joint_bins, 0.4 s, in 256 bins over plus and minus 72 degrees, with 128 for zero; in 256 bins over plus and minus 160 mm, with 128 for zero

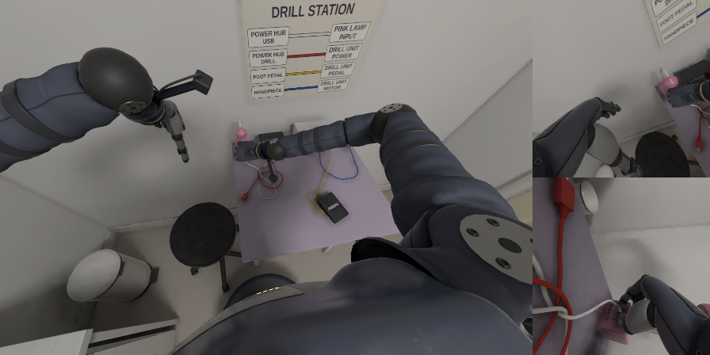R joints 77 40 -112 91 1 -17 30, 639 -130 47, 71 -11 -70, 19 98 4, 0, tips 17 37 124, 16 58 125, 7 45 63, -10 43 56, -22 42 51. L joints 93 29 -77 115 61 -98 81, 503 49 305, 0 0 -100, -100 0 0, 96, tips 15 12 123, 21 -106 124, 4 -106 125, -13 -107 122, -28 -104 102. Torso joints 733. Camera 118 -26 614, 54 -21 -81, -36 -93 0

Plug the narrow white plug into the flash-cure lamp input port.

128 128 128 128 128 128 128 0 126 111 139 124 146 141 128 128 127 128 128 128 128 128 127 128 128 128 128 128 128 128 255 128 128 128 128 128 128 128 128 128 128 128 128 128 128 128 128
